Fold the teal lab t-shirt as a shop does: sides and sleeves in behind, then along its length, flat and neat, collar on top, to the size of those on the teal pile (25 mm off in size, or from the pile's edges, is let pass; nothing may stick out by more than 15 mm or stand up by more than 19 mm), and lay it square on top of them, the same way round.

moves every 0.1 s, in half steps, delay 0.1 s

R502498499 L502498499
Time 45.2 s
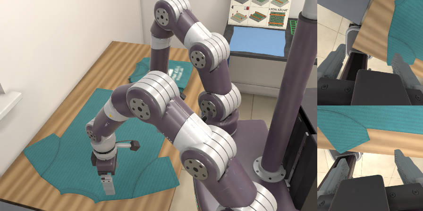C540 R492721485501600500500500600094e506595471 L453707406500600500500500600094e492600377

R502492501500504500500
R502482507501512502500
R503474513501518502500
R501468517501522502500
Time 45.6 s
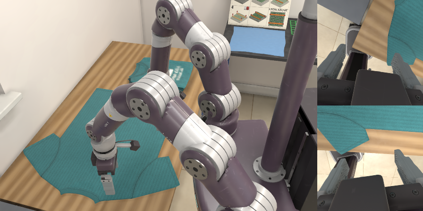C540 R492718486500600500508500600094e508593470 L453707406501600500500500600094e492600377

R501464519503524503500
R501462519503526503500
R500458521503528503500
R502456523503530503500
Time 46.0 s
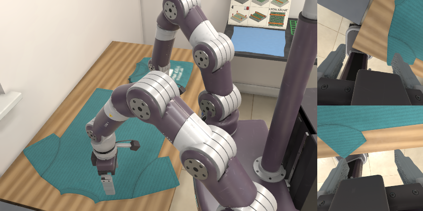C540 R492709491498600503528498596094e514588467 L453707406501600500500500600094e492600377

R501454525503532505500
R501454525503534505500
R501452527503534505500
R501452527503534503500
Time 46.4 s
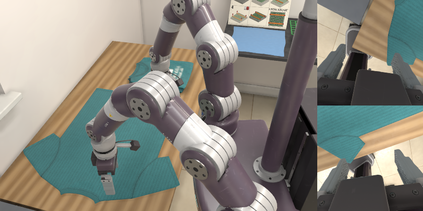C540 R492699498495600506551497586094e520583463 L453707406501600500500500600094e492600377

R501450527503534503500
R501450525503534505500
R503450528503534505500
R503452528503534503500
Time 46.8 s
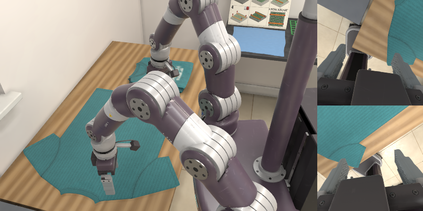C540 R492689504494599510572497569094e524580459 L453707406501600500500500600094e492600377

R501454525501534502500
R501454525503532505500
R502456523503530503500
R502458521503528503500
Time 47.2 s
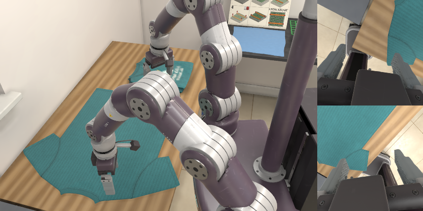C540 R492680510494599513586498552094e526579457 L453707406501600500500500600094e492600377

R502462521501526502500
R503464519501524502500
R501468517503522503500
R503472513503520503500
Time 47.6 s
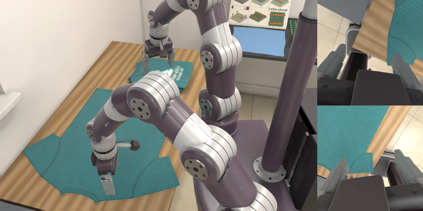C540 R492671515495599516595499532094e528578455 L453707406501600500500500600094e492600377

R502480507501514502500
R501490502
hold
hold
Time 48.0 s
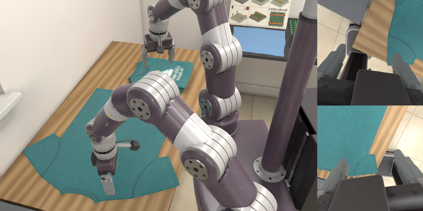C540 R492669517495598517597500526094e528577455 L453707406501600500500500600094e492600377

hold
R503498497
hold
R504496495
R504496495
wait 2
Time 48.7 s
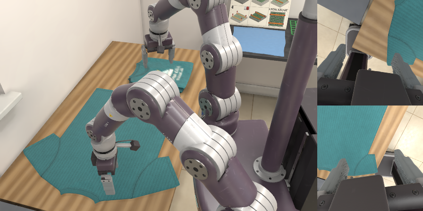C540 R492669516495598517597500526094e529577454 L453707406501600500500500600094e492600377

hold
B499496498
B498488495
B497479492
B495471489
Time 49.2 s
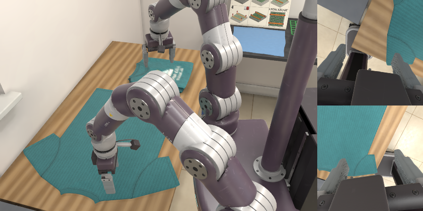C540 R493668518496598517597500525094e529577457 L454707408501600500500500600094e492600380

R504502507 B494464486
B493457483
B492451481
B490446479
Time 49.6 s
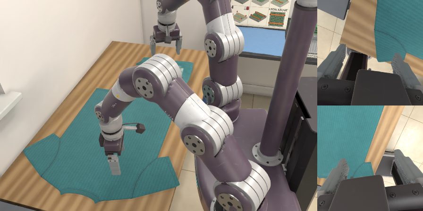C540 R503669539496598517598500520094e537577479 L458707431501600500505500600094e496600404

B489442477
B489439476
B489437476
B489436475
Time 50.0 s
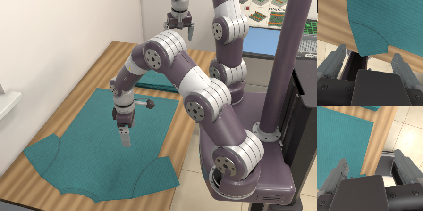C540 R519669569498598517599500513094e549577506 L466707464500600500512500599094e502600435

B489436475
B489438476
B490441477
B491445478
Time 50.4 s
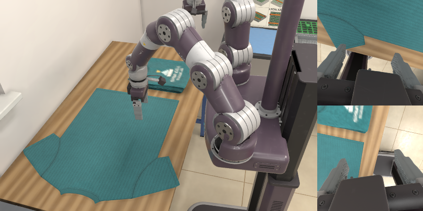C540 R537669599499598517600500506094e562577533 L477707498501600500520500598094e511600466

B491450480
B492456483
B493462485
B495470488
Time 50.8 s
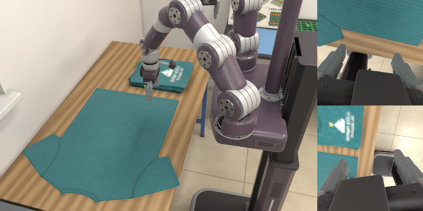C540 R553669620500598517600500500094e574577552 L487707523500600500525500597094e518600488

B497478491
B498486494
hold
hold
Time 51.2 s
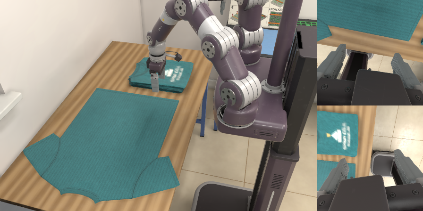C540 R560669629500598517600500498094e578577558 L492707533500600500528500596094e521600495

hold
hold
hold
hold
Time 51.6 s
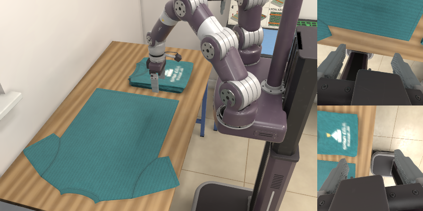C540 R560668628500598518600500498094e578577559 L492707533501600500528500596094e521600495

hold
hold
hold
hold
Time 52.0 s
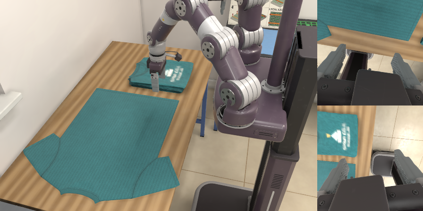C540 R560669628500598517600500498094e578577559 L492707533501600500528500596094e521600495

R502504492500494500460 L502502492500504500460
R501512488500488500460 L502504484500508500460
R501516482499482498464 L504506478500508500467
R502518480499480498500 L505508474500510500500
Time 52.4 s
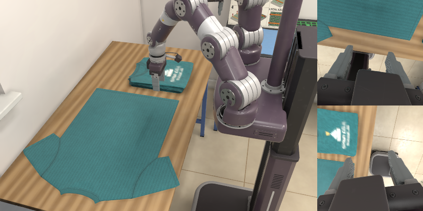C540 R560670627500599517600500502055e578577559 L492708532501600500531500595054e521600495

R502520478499478498500 L504510472500512500500
R503522476499476498500 L502510469500514500500
R501524473499472498500 L503510468500516500500
R502526471499470498500 L506512464500516500500
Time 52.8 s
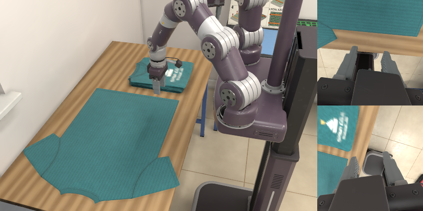C540 R560676622499599515598498522050e578578558 L492710525501600500540500592050e520599492

R502530471499470498500 L506512462500516500500
R500530469497468497500 L504512462500516500500
R500532469497466497500 L505514460500518500500
R501534467497466497500 L503516459500520500500
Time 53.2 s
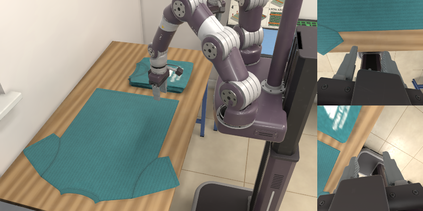C540 R560683616497599513589497545050e577578559 L493714518501600500552500586050e519598489

R501532467499466498500 L503516459499520502500
R503534466499464498500 L506516456499518502500
R503534466497464497500 L506514456500518500500
R501534465497464497500 L506514456500520500500
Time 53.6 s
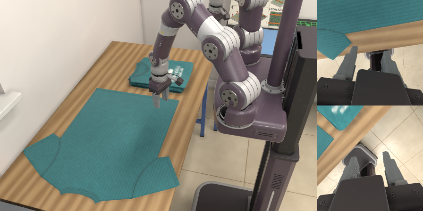C540 R560691609496599510574496568050e576580561 L494717509500600500564500577050e517598487

R501534465499464498500 L504516457500520500500
R501534465499464498500 L504516457500520500500
R501534465497464497500 L506516458500520500500
R503534468497464497500 L506514458499518502500
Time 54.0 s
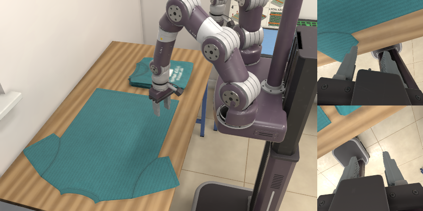C540 R560699602496600506552497585050e575582564 L495721500500600501575499566050e514599483

R503534468497466497500 L505514460498518501500
R502530469499468498500 L504514462498518499500
R502528471499468498500 L504514462500516500500
R502528471499470498500 L504514464500516500500
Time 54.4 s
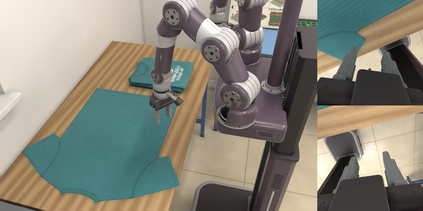C540 R560707596497600503528498596050e572585568 L496725492500600500583500555050e511601480

R503526474499472498500 L503512466500516500500
R503524476499474498500 L505510468500514500500
R502522478499478498500 L504510472500512500500
R503518480499480498500 L503508474500510500500
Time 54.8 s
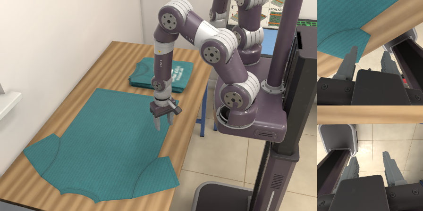C540 R560713590499600501507499600050e569588571 L496727485500600500589500546050e508602477

R503516482499482498500 L504506478499510502500
R502512486498486499500 L503506482499508502500
R500506492500492500500 L503504488500504500500
L502500494
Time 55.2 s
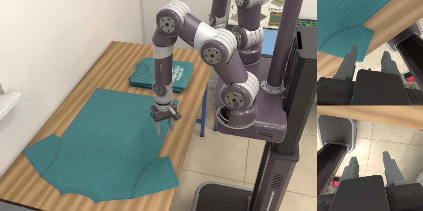C540 R560716587500600500495500600050e567590573 L496729481500600500592500539050e506603476

hold
R502498499
hold
hold
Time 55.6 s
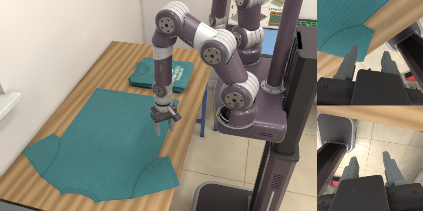C540 R560717587500600500495500600050e567590573 L496729481500600500592500539050e506603476

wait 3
R500498500 L503498497
hold
hold
R502500499
hold
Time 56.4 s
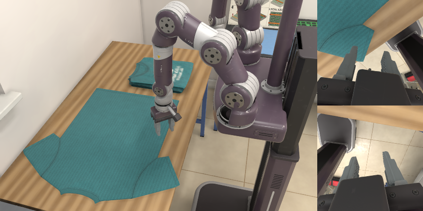C540 R560716587500600500495500600050e567590573 L497729481500600500592500539050e506603475

R497502497500496500500 L501502496500502500500
R487510496500490500500 L501508490500506500500
R477520494500484500500 L500514484500510500500
R469526493500478500500e484512506 L502520480500512500500e474516497
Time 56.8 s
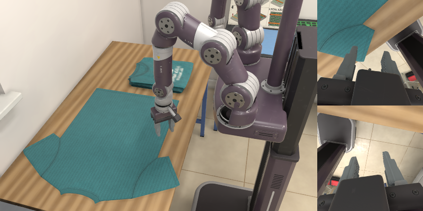C540 R558719587500600500490500599050e564592575 L497730479500600500593500537050e505605475

R464530494500474500500e464528511 L502522480500514500500e472520494
R458532493500472500500e457532511 L503524476500516500500e474524491
R455536491500470500500e455536506 L501526473500518500500
R453538491500468500500 L502530469499518502500
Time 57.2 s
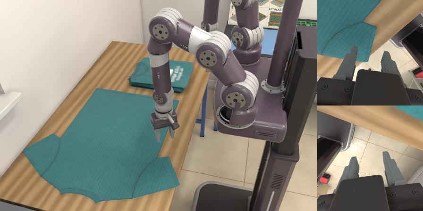C540 R551725586500600500473501596050e557597577 L497735476500600500596500528050e500608474

R450538492501466502500 L504532470499520502500
R448540492501464502500 L502530469500520500500
R446544491500462500500 L503532468500520500500
R444544493500462500500 L501532467499522502500
